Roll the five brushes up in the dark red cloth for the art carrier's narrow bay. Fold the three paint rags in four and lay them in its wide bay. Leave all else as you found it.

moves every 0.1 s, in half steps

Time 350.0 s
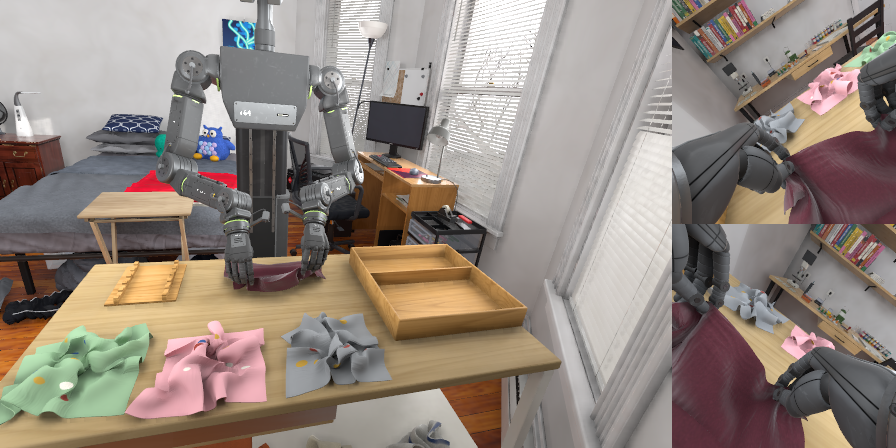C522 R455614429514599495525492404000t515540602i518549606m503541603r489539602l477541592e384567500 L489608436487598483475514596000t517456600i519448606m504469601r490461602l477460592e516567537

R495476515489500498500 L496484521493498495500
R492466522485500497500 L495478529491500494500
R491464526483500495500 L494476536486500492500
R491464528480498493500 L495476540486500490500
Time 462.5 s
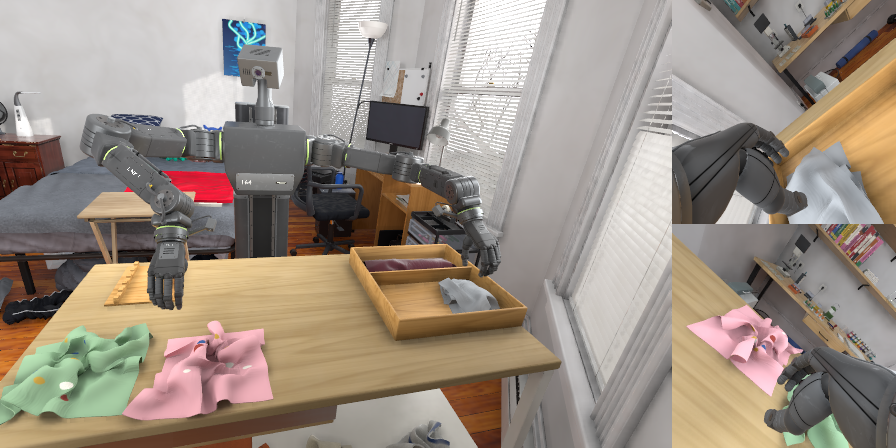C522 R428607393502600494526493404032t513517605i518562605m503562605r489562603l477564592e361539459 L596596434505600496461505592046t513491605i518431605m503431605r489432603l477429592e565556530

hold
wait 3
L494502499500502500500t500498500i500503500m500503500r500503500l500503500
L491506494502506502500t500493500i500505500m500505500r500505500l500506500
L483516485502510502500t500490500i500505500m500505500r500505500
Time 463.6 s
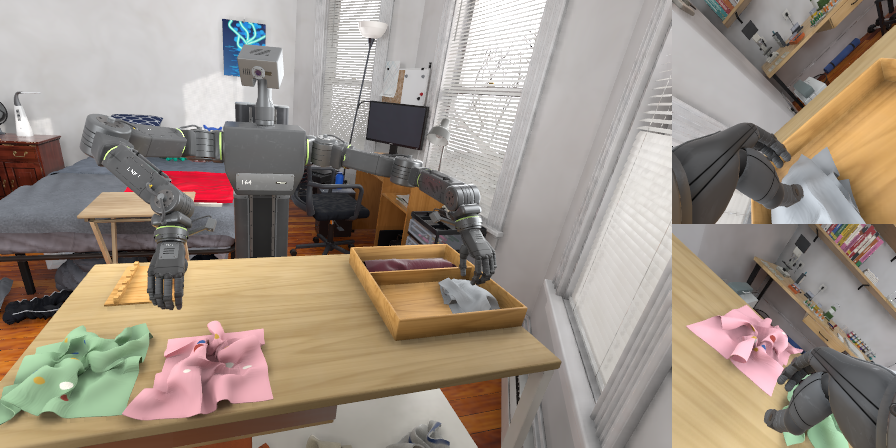C522 R428607393502600494526493404032t513517605i518562605m503562605r489562603l477564592e361539459 L592602429503600498471503596029t513481605i518440605m503439605r489440603l477439592e563558525

L470538469501522504500t500496499i500502500m500502500
L473538475502520502500t501490498i500507499m500505499
L478536480502518502500t499508501i500498500m500501500
L485532486502514500500t499507501
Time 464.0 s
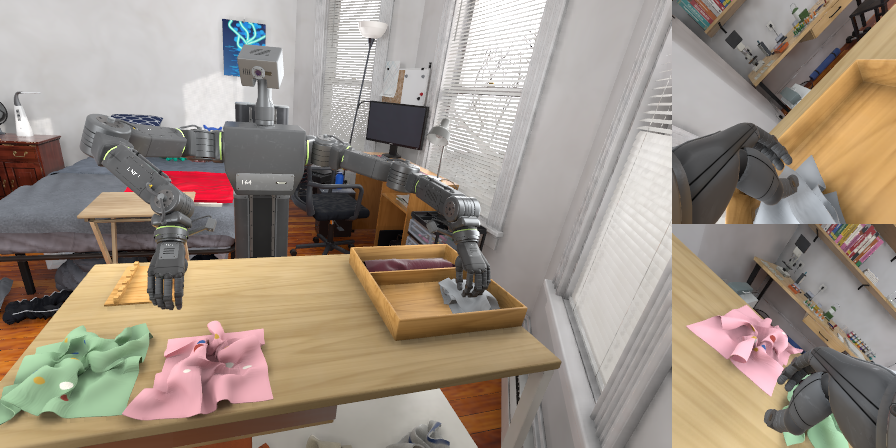C522 R428607393502600494526493404032t513517605i518562605m503562605r489562603l477564592e361539459 L588608425501600499482501598015t513472603i518445605m503443605r489441603l477439592e560562519

L490530492500512500500
L493530495500508500500m500499500
L495528497500508500500
L496526499500506500500
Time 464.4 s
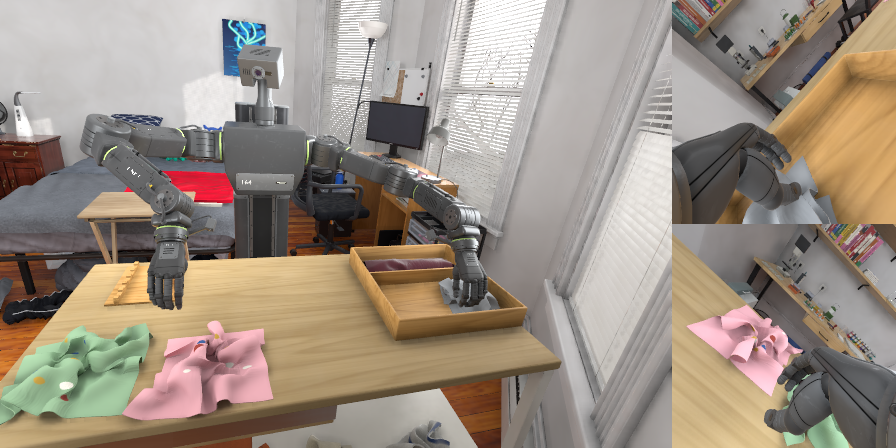C522 R428607393502600494526493404032t513517605i518562605m503562605r489562603l477564592e361539459 L587614423500600499488501599025t512480604i518442605m503442605r489441603l477439592e558564516

L496524499500506500500
L498518500500504500500
L498514500500504500500
hold
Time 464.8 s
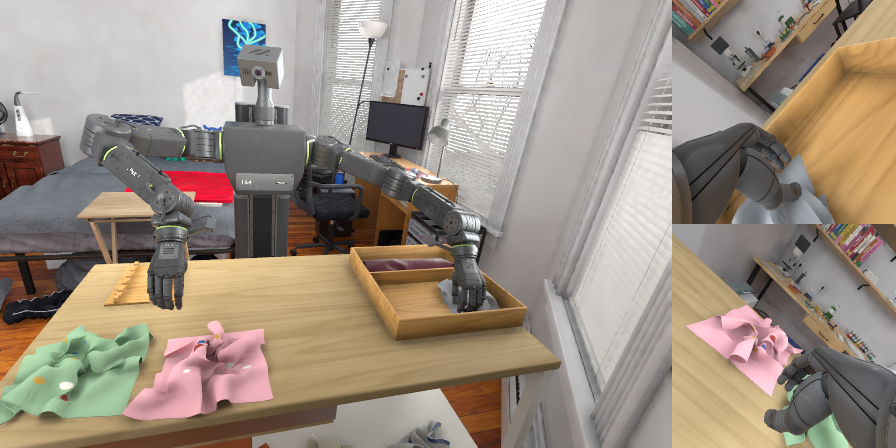C522 R428607393502600494526493404032t513517605i518562605m503562605r489562603l477564592e361539459 L587617422500600499491501600025t512480604i518442605m503441605r489441603l477439592e556566514

hold
hold
Lt501501501
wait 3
L494498503
L488500502
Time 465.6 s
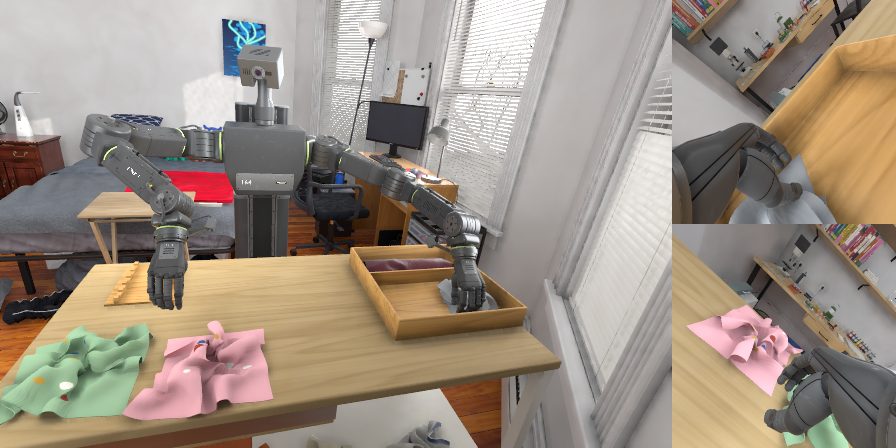C522 R428607393502600494526493404032t513517605i518562605m503562605r489562603l477564592e361539459 L586618422500600499492501600026t513480605i518442605m503441605r489441603l477439592e556566514

L486504503
L486506503
L488508502
L493510503
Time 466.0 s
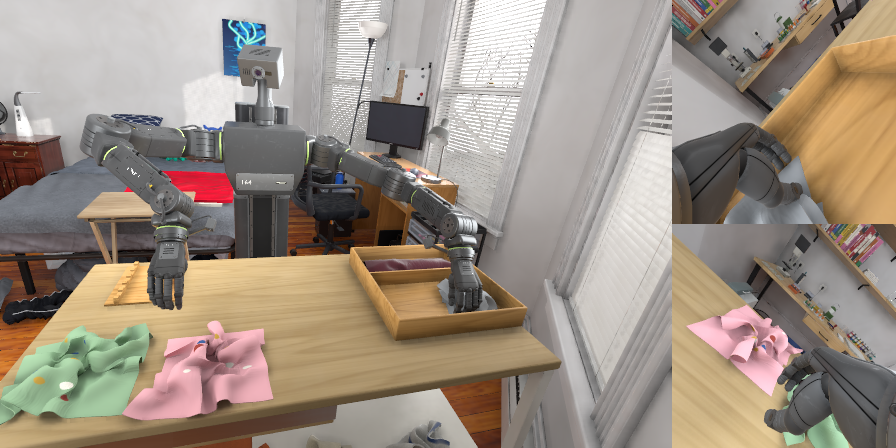C522 R428607393502600494526493404032t513517605i518562605m503562605r489562603l477564592e361539459 L585619422500600499492501600026t513480605i518442605m503441605r489441603l477439592e557567515

L494506503t500500499
L496502503
L498500502
L498500502
L498502502t501499500r500503500l500503500
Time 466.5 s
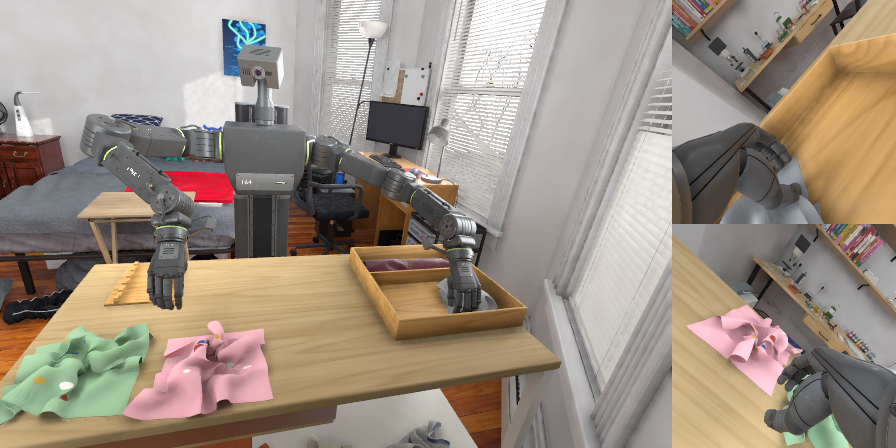C522 R428607393502600494526493404032t513517605i518562605m503562605r489562603l477564592e361539459 L584620422500600499492501600026t512480604i518442605m503441605r489441603l477439592e557567515

Lt501494500i500502500m500501500r500505500l500505500
Lt501489498i500505499m500502499
L498504502t501489498i500506499m500503500l500503500
Lt501493499r500503500l500503500
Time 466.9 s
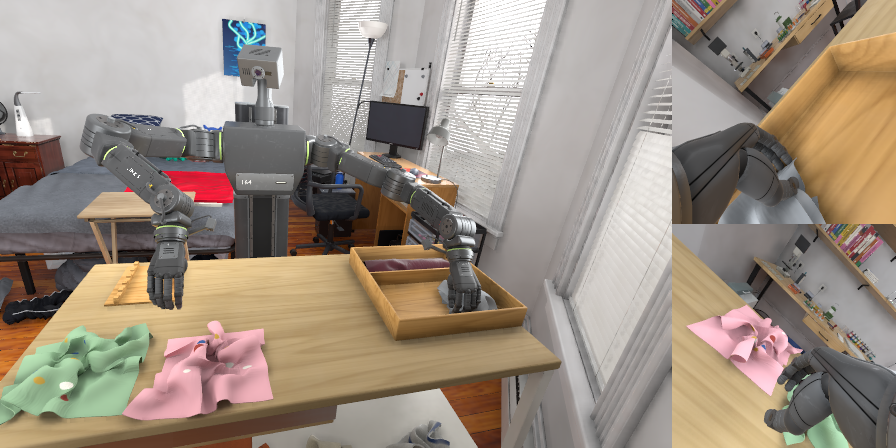C522 R428607393502600494526493404032t513517605i518562605m503562605r489562603l477564592e361539459 L584620423500600499492501600014t513472603i518446604m503443604r489445603l477444592e557567515

Lt501500500i500501500
Lt500502501m500501500r500503500l500503500
Lt500503501i500499501
Lt500504501
Lr500501500l500501500
Lt500500501i500502500m500502500r500502500
Lt501490497i499507498m500505499
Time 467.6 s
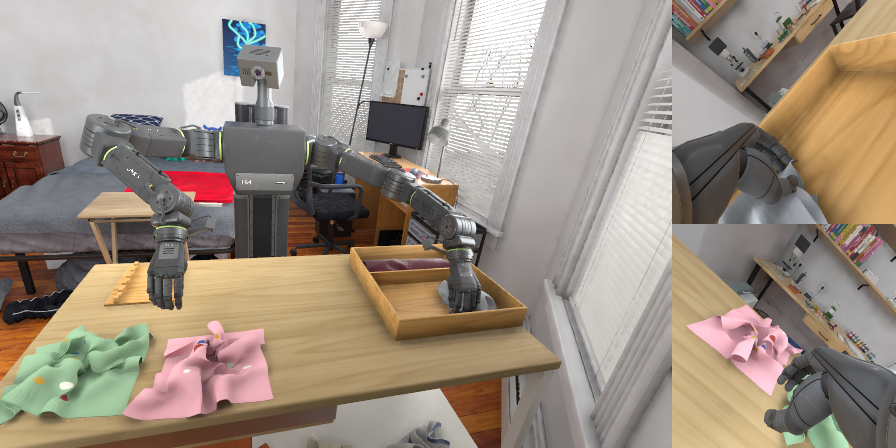C522 R428607393502600494526493404032t513517605i518562605m503562605r489562603l477564592e361539459 L584620422500600499492501600012t513471603i518446605m503445605r489449603l477448592e557567515

Lt503480492i499512496m501507498l500501500
Lt503479491i499512496m501507498r500502499l500502500
Lt501489496i500507498
L496502503t501493497i500506498m500503499r500502500l500502500
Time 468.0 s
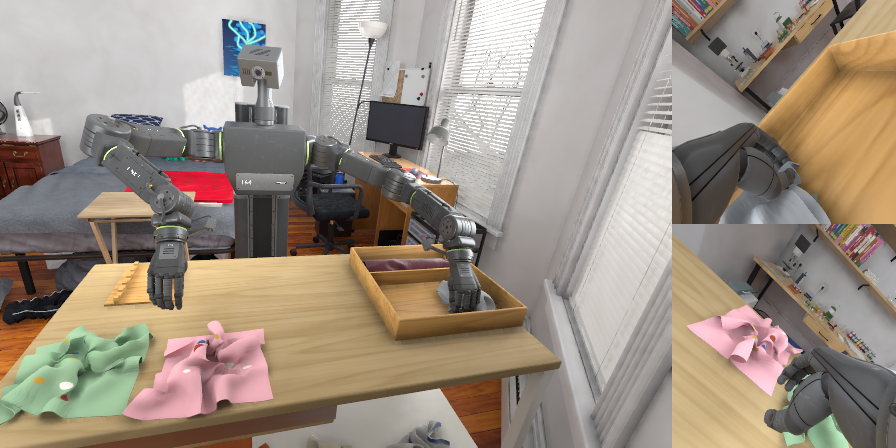C522 R428607393502600494526493404032t513517605i518562605m503562605r489562603l477564592e361539459 L584620422500600499492501600000t514463601i517451604m504450604r489452602l477450592e557567515

Lt500497499i500504499m500502500r500502500l500503500
L498502502t500500501i500503500r500503500
Lt500502501i500501500m500501500
Lt500503501
Lt500503501m500501500r500502500l500501500
Lt499504502i500500501
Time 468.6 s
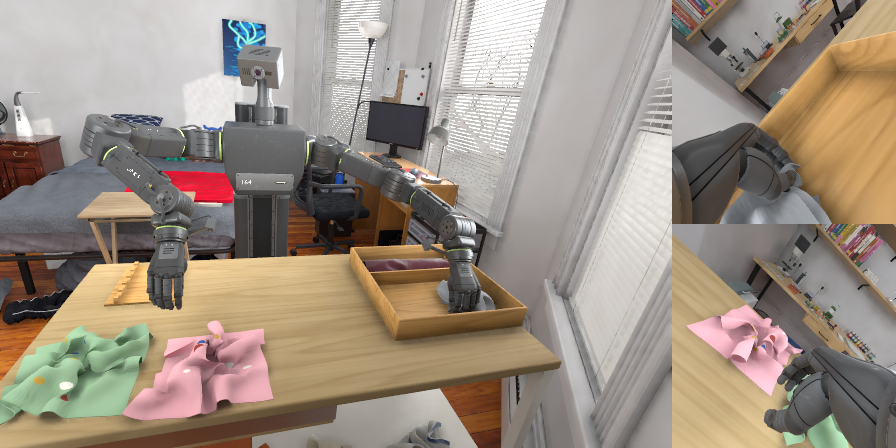C522 R427607393502600494526493404032t513517605i518562605m503562605r489562603l477564592e361539459 L584620422500600499492501600002t513466603i517451605m504451605r489455602l477453592e556567515

Li500499501m500500501
Lt499504502
Ll500501500
Lm500501500r500501500
Li500501500
Ll500501500
Lr500501500
hold
L498498502t500502501
L498500502t501492497i500506498m500504499
L499502504t503478489i500514494m500507496
L499504504t505467479i499521490m500511495r501501500l500501500
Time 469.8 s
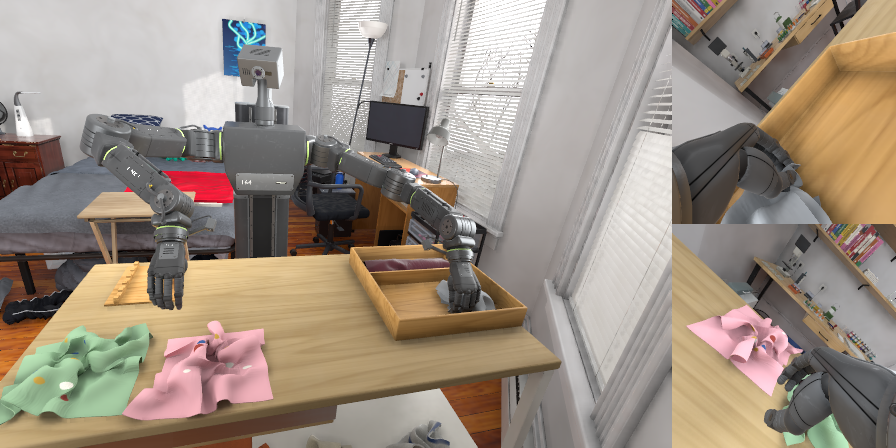C522 R428607393502600494526493404032t513517605i518562605m503562605r489562603l477564592e361539459 L584620422500600499492501600000t514465603i518453605m503453605r489456602l477455592e556567515

Lt505467478i498521490m500510495
L498502502m501510495r500502500
Lt504468478i498522489m501510495l500501500
Lt504471480
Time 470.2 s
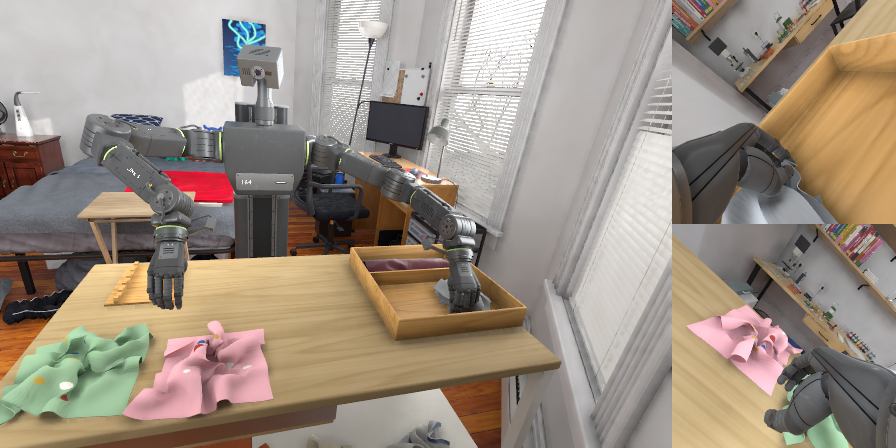C522 R427607393502600494526493404032t513517605i518562605m503562605r489562603l477564592e361539459 L584620422500600499492501600000t514459601i519451606m502455604r489458602l477456592e556567515

L498502502t504472481r500501500
Li498524488l500501500
Lm503509496r500501500
hold
hold
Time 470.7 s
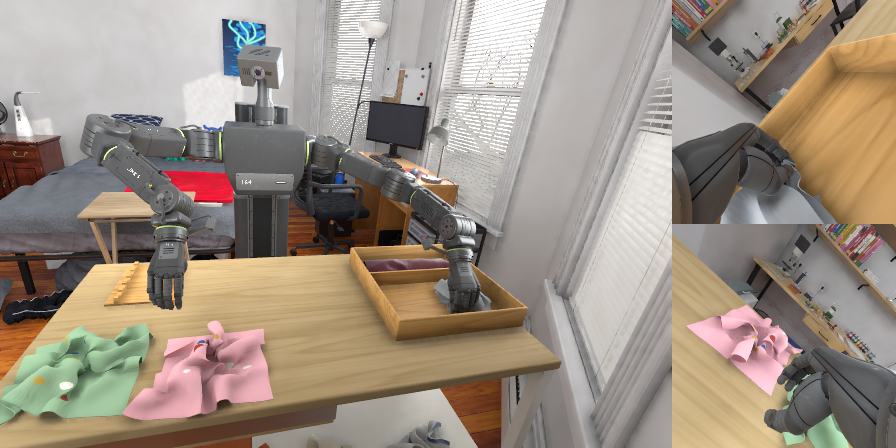C522 R428607393502600494526493404032t513517605i518562605m503562605r489562603l477564592e361539459 L584620422500600499492501600000t515458601i518451606m504455605r489459602l477457592e557567515

Lm500511495
hold
hold
Lr500501500l500501500
Li498525488
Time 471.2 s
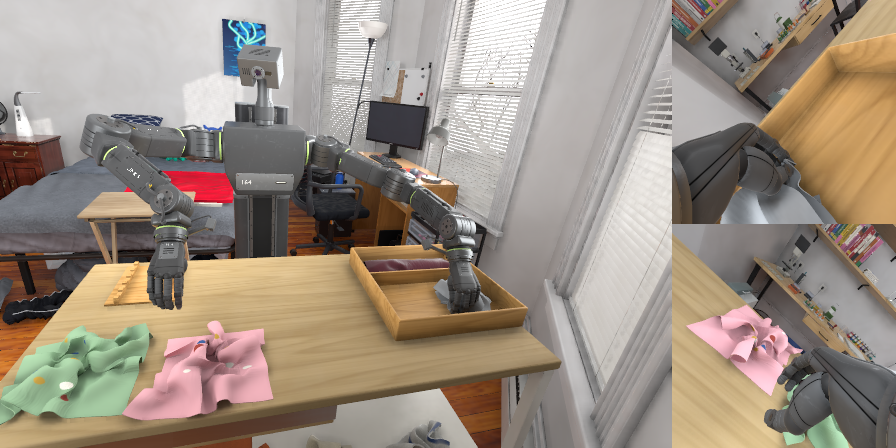C522 R427607393502600494526493404032t513517605i518562605m503562605r489562603l477564592e361539459 L584620422500600499492501600000t515458601i518451606m503456605r489459603l477458592e557567515

L498500502
L498498502t504472481
L499492504
L499484504i497526487
L499476504m501510494
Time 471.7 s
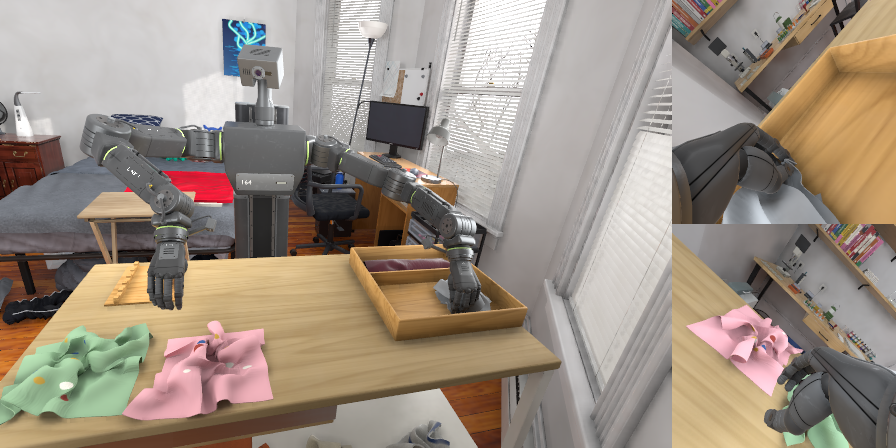C522 R428607393502600494526493404032t513517605i518562605m503562605r489562603l477564592e361539459 L584619423500600499492501600000t515458601i519450606m503456605r489460602l477458592e557567515

L499470504
L499466506t503472480
L497462507496500501500m502507496r500501500l500501500
L496458509494500499500
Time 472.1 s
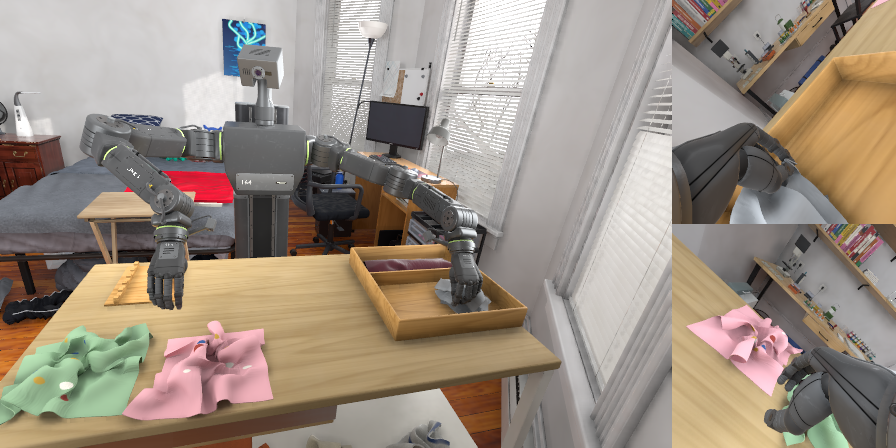C522 R428607393502600494526493404032t513517605i518562605m503562605r489562603l477564592e361539459 L584614423500600498492502600000t515457601i519450606m502459603r489460602l477459592e558565517

L492450510492500499500
L490444514489502498500
L488436514488502500500
L487432517486504499500
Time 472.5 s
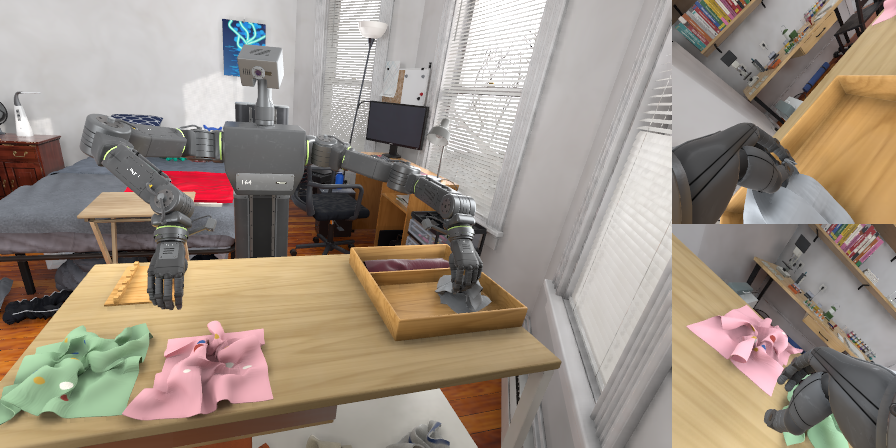C522 R428607393502600494526493404032t513517605i518562605m503562605r489562603l477564592e361539459 L583605425501600492492508599000t515457601i519450606m503459603r489461602l477459592e562563522

L485428519484504499500
L483424519482504499500
L483422519482504499500
L481420518482504499500e515476538
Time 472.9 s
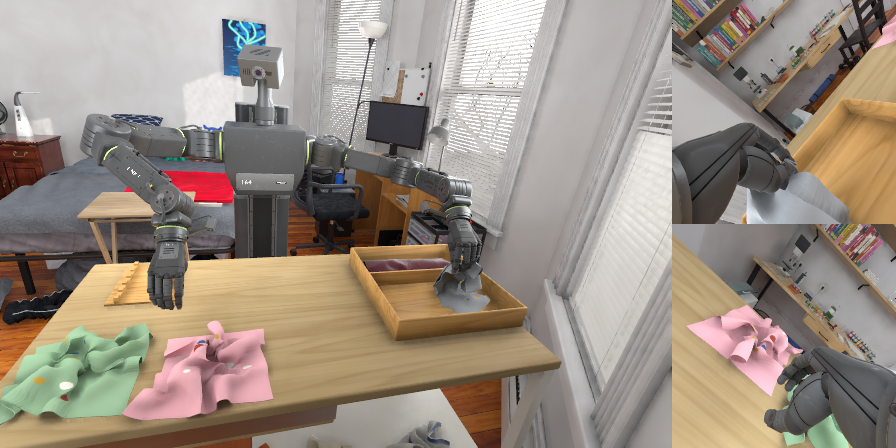C522 R428607393502600494526493404032t513517605i518562605m503562605r489562603l477564592e361539459 L581592427502598482495518598000t515457601i519450606m503459603r489461602l477459592e565560530

L481418518482506499500
L481416516482506501500
L480418514482506501500
L480418512482504501500
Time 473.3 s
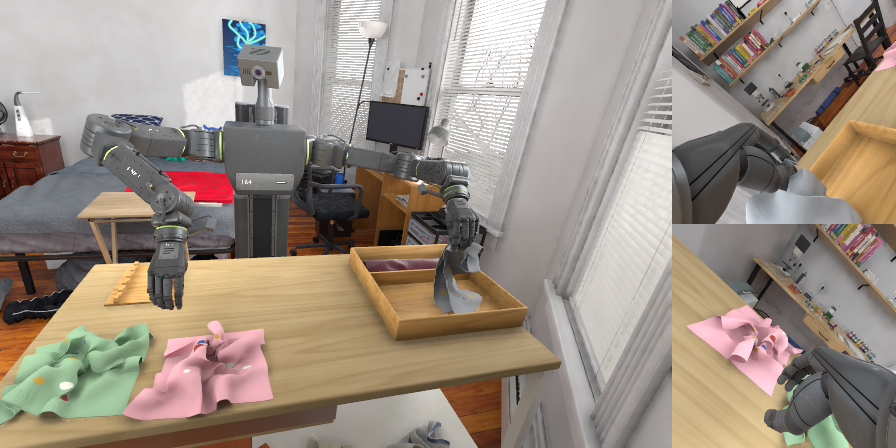C522 R428607393502600494526493404032t513517605i518562605m503562605r489562603l477564592e361539459 L578579429501596472498528596000t515457601i519450606m503459603r489461602l477459592e567556536

L478418510482506499500
L473412509482506499500
L467406506482506499500
L462402505482506501500
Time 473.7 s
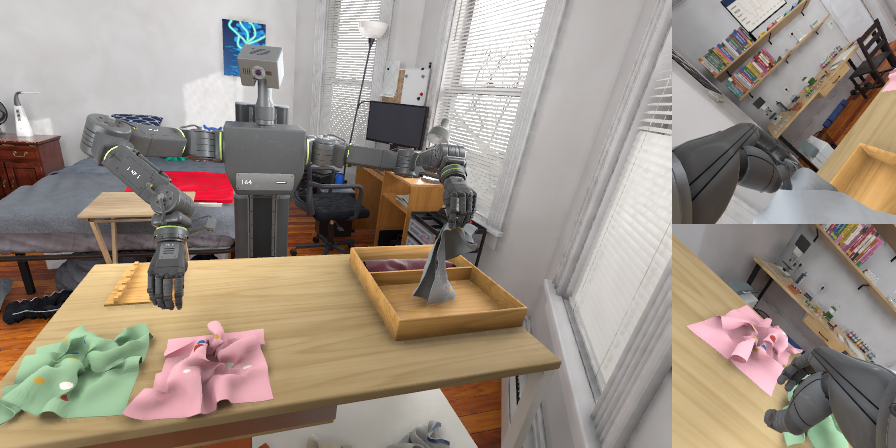C522 R428607393502600494526493404032t513517605i518562605m503562605r489562603l477564592e361539459 L574565430500593463501537593000t515457601i519450606m503459603r489461602l477459592e568554539

L458400504482508501500
L454398503482508501500
L449400501482510501500
L447404498482510501500e496478489
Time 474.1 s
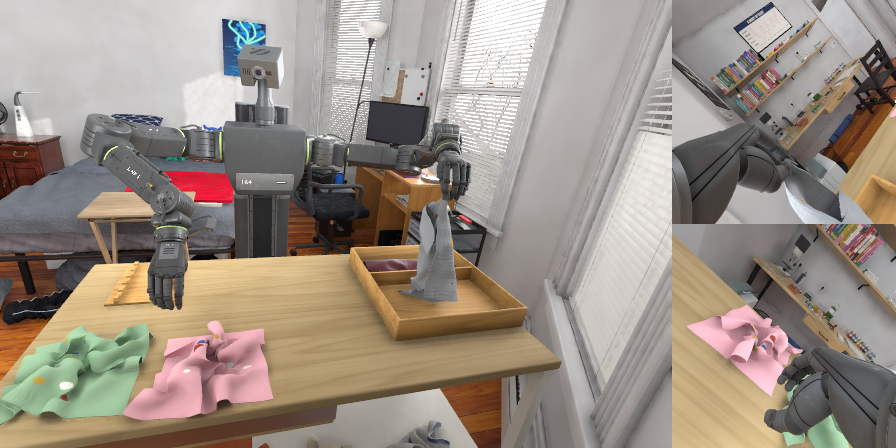C522 R428607393502600494526493404032t513517605i518562605m503562605r489562603l477564592e361539459 L566548430498589454505546588000t515457601i519449606m503459603r489461602l477459592e568551539

L444412496482510501500
L442420495484510501500
L440432493486510503500
L435442490488510502500
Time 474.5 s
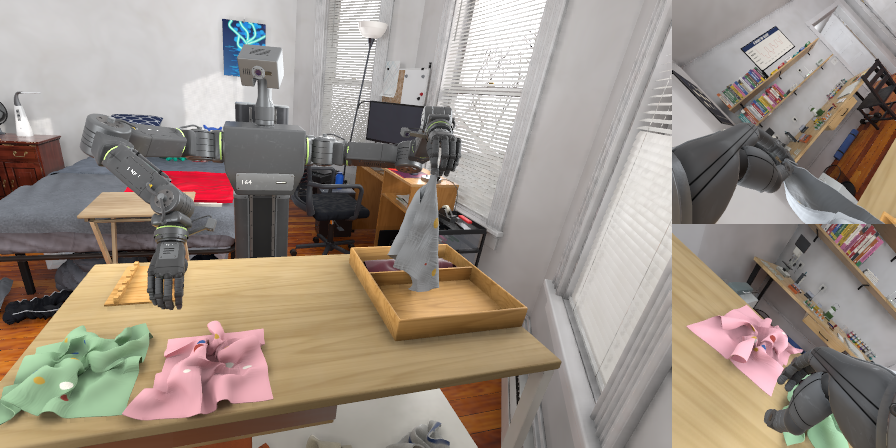C522 R428607393502600494526493404032t513517605i518562605m503562605r489562603l477564592e361539459 L557535428494584446509554584000t515457601i519449607m503459603r489461602l477459592e567548536

L428454485490510502500
L417460481492512501500
L404464477494514501500
L389466474494518501500e481484451
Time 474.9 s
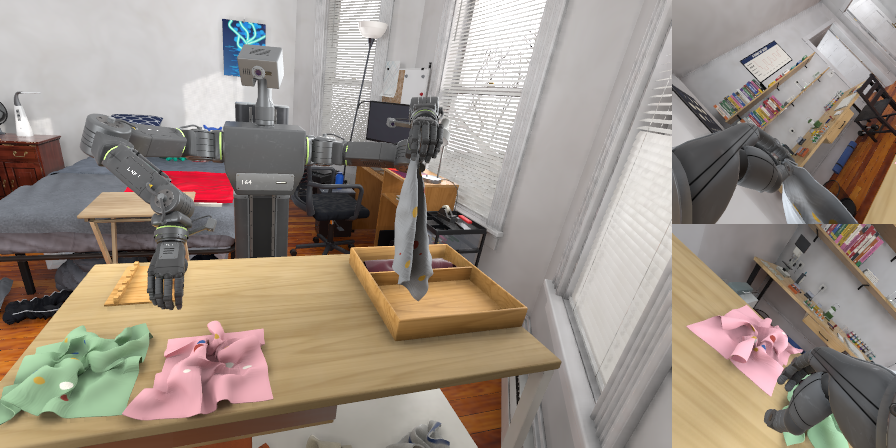C522 R428607393502600494526493404032t513517605i518562605m503562605r489562603l477564592e361539459 L543529424490582444514557581000t515457601i519449607m503459603r489461602l477459592e566546531

L381468471494518501500
L376470470494518501500
L378474470494516501500
L385476473496516501500
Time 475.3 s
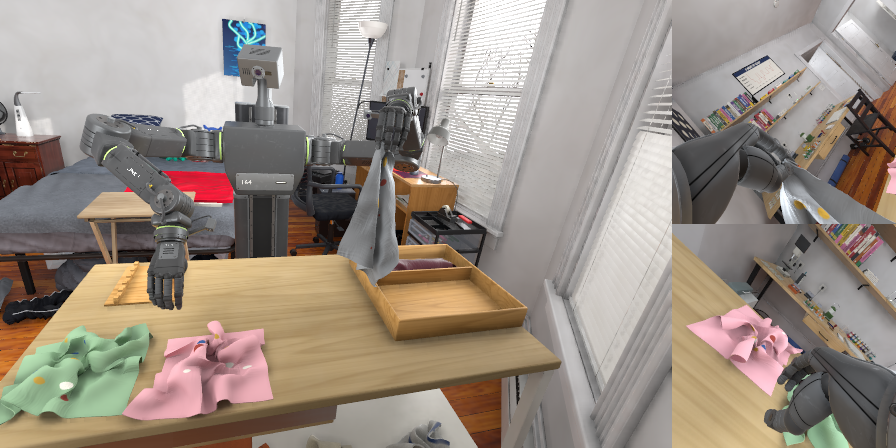C522 R428607393502600494526493404032t513517605i518562605m503562605r489562603l477564592e361539459 L524524419484580443522560577000t515457601i519449607m503459603r489461602l477459592e561543522

L396480477496514501500
L415484481496512501500
L439488487496510501500
L462492493
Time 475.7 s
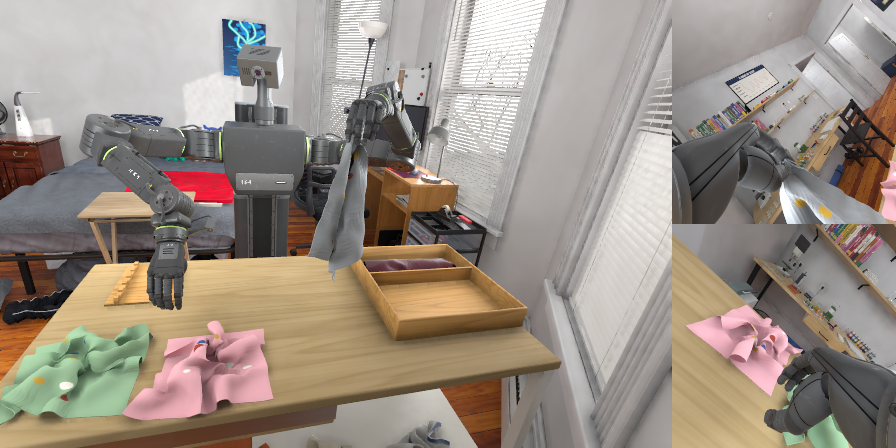C522 R427607393502600494526493404032t513517605i518562605m503562605r489562603l477564592e361539459 L510522415480579442527561575000t515457601i519449607m503459603r489461602l477459592e557542514

L479496498
hold
hold
hold
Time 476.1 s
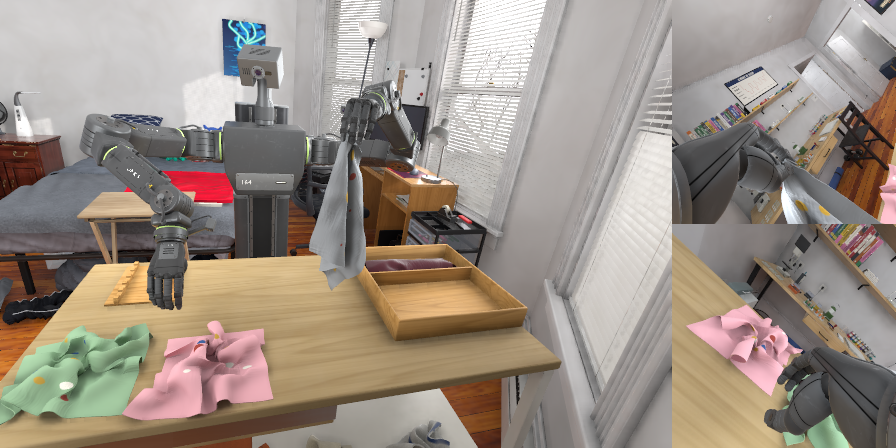C522 R428607393502600494526493404032t513517605i518562605m503562605r489562603l477564592e361539459 L508522415479579442527561574000t515457601i519449607m503459603r489461602l477459592e556542512

hold
hold
L501498504
hold
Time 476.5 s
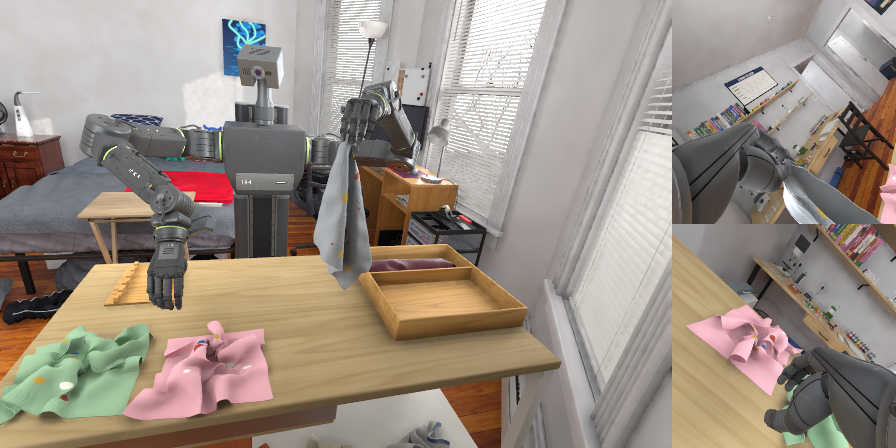C522 R427607393502600494526493404032t513517605i518562605m503562605r489562603l477564592e361539459 L508522415479579442527561574000t515457601i519449607m503459603r489461602l477459592e556542512

hold
hold
L500500502
hold
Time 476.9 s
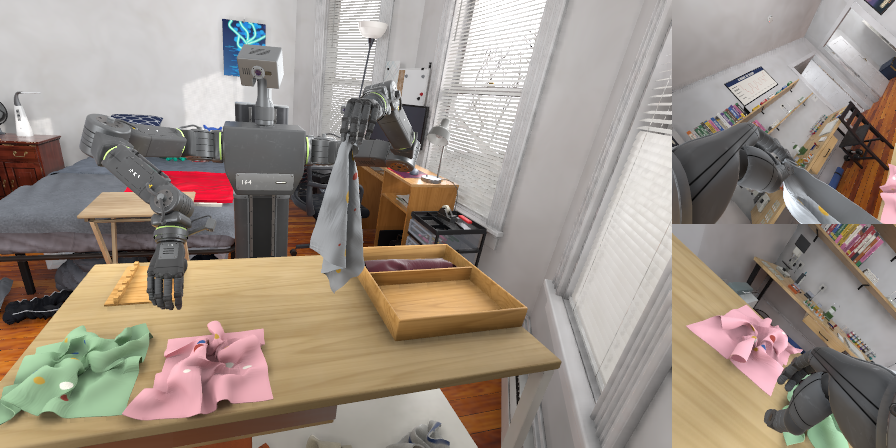C522 R428607393502600494526493404032t513517605i518562605m503562605r489562603l477564592e361539459 L509522415479579442527561574000t515457601i519449607m503459603r489461602l477459592e556542512

hold
hold
hold
hold
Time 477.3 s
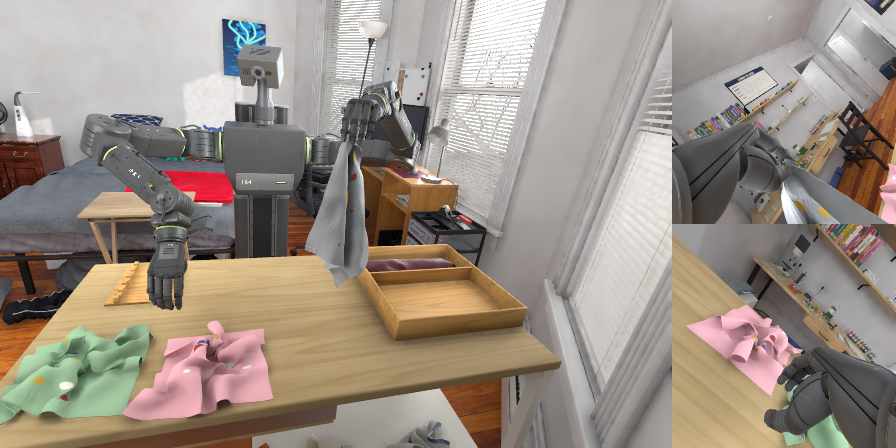C522 R428607393502600494526493404032t513517605i518562605m503562605r489562603l477564592e361539459 L509522415479579442527561574000t515457601i519449607m503459603r489461602l477459592e556542512

hold
hold
hold
hold
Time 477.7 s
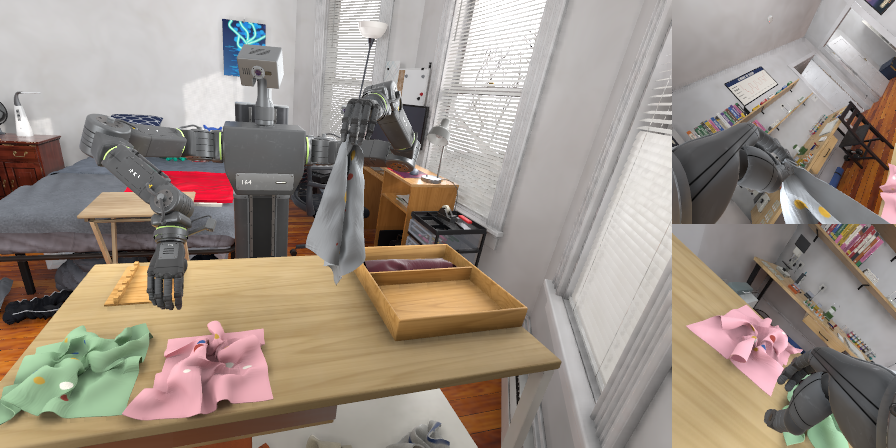C522 R428607393502600494526493404032t513517605i518562605m503562605r489562603l477564592e361539459 L509522415479579442527561574000t515457601i519449607m503459603r489461602l477459592e556542512

hold
hold
hold
hold
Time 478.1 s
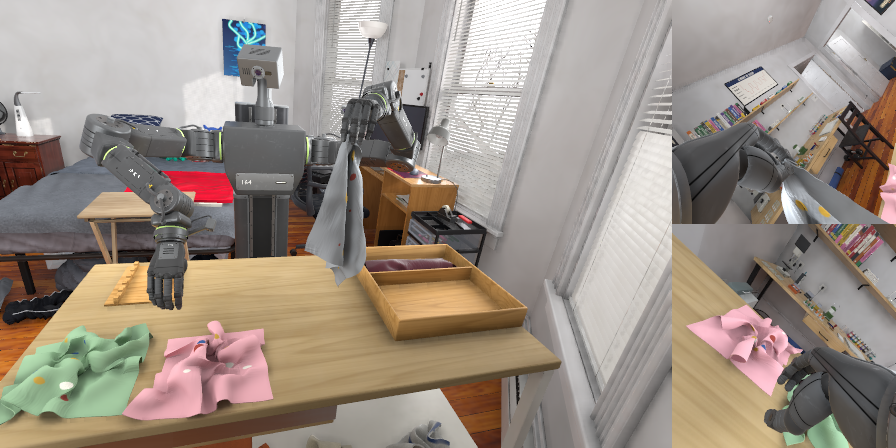C522 R428607393502600494526493404032t513517605i518562605m503562605r489562603l477564592e361539459 L509522415479579442527561574000t515457601i519449607m503459603r489461602l477459592e556542512

hold
hold
hold
hold
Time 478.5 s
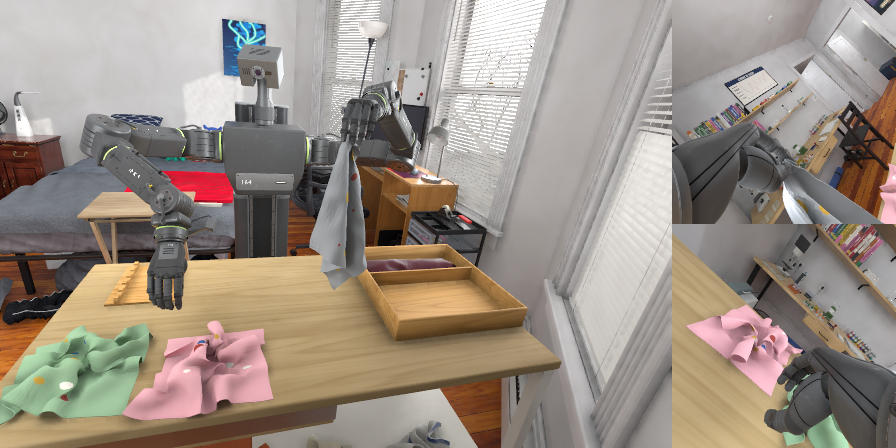C522 R428607393502600494526493404032t513517605i518562605m503562605r489562603l477564592e361539459 L509522415479579442527561574000t515457601i519449607m503459603r489461602l477459592e556542512

hold
hold
hold
hold
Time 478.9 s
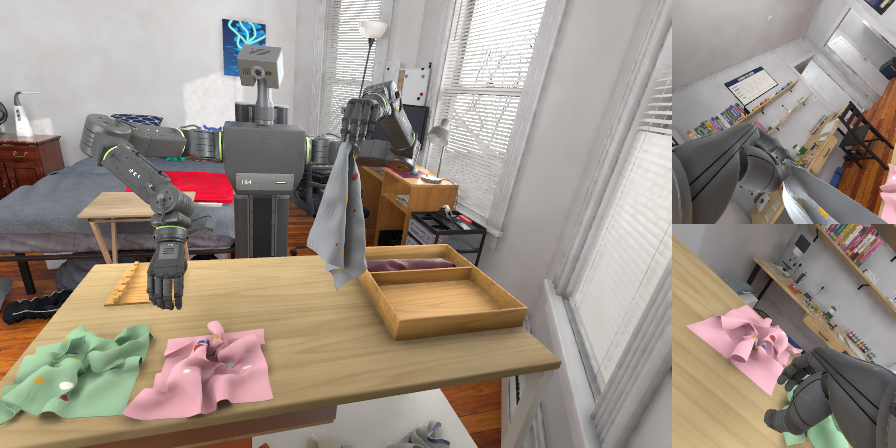C522 R428607393502600494526493404032t513517605i518562605m503562605r489562603l477564592e361539459 L509522415479579442527561574000t515457601i519449607m503459603r489461602l477459592e556542512

hold
hold
hold
hold
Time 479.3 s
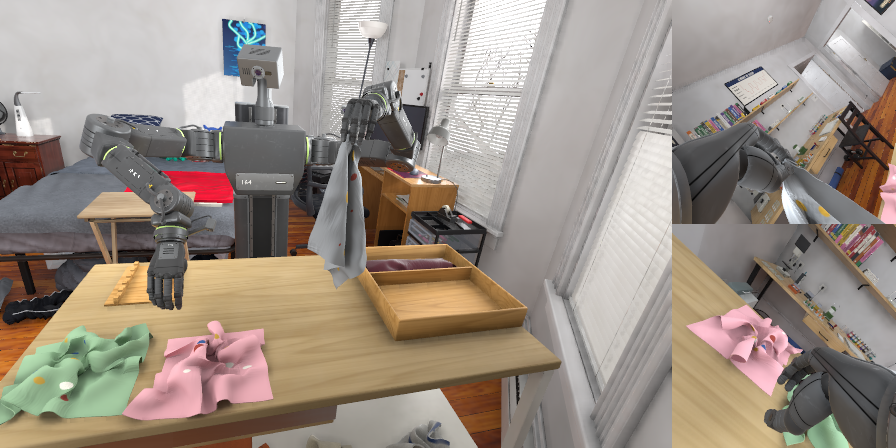C522 R428607393502600494526493404032t513517605i518562605m503562605r489562603l477564592e361539459 L509522415479579442527561574000t515457601i519449607m503459603r489461602l477459592e556542512

hold
hold
hold
hold
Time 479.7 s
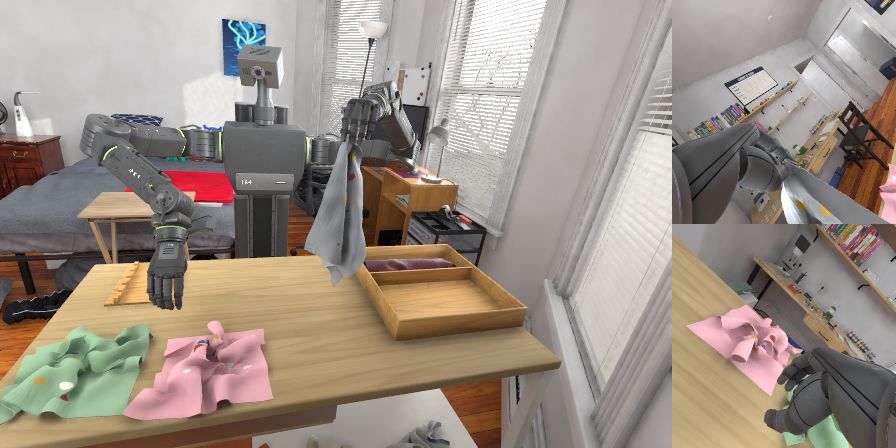C522 R428607393502600494526493404032t513517605i518562605m503562605r489562603l477564592e361539459 L509522415479579442527561574000t515457601i519449607m503459603r489461602l477459592e556542512

hold
hold
hold
hold
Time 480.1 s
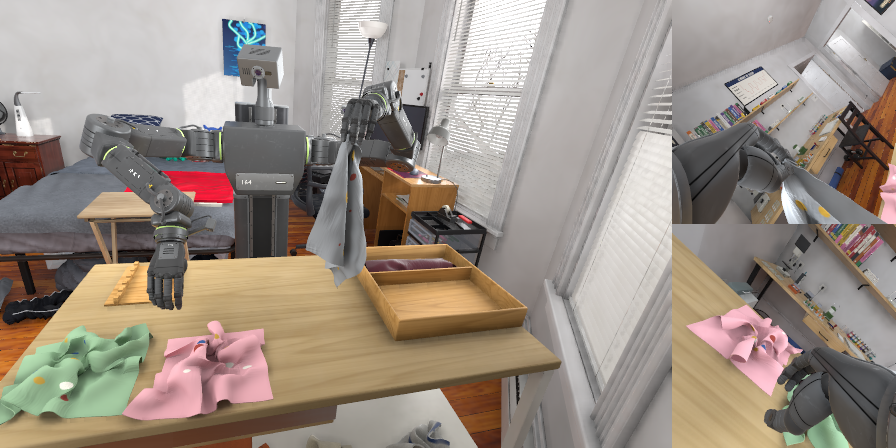C522 R428607393502600494526493404032t513517605i518562605m503562605r489562603l477564592e361539459 L509522415479579442527561574000t515457601i519449607m503459603r489461602l477459592e556542512

hold
hold
hold
hold
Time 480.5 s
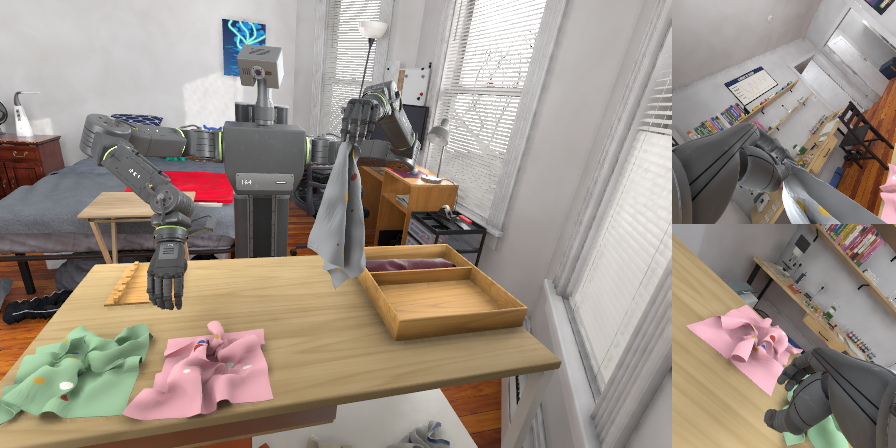C522 R428607393502600494526493404032t513517605i518562605m503562605r489562603l477564592e361539459 L509522415479579442527561574000t515457601i519449607m503459603r489461602l477459592e556542512

hold
hold
hold
hold
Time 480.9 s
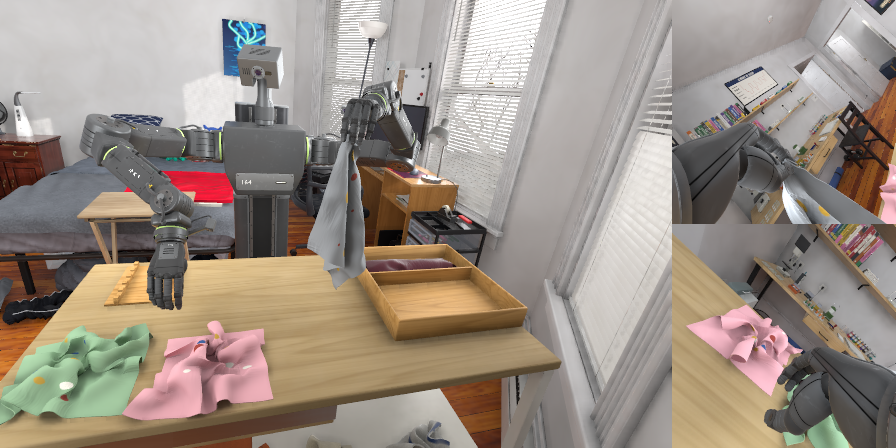C522 R428607393502600494526493404032t513517605i518562605m503562605r489562603l477564592e361539459 L509522415479579442527561574000t515457601i519449607m503459603r489461602l477459592e556542512

hold
hold
hold
hold
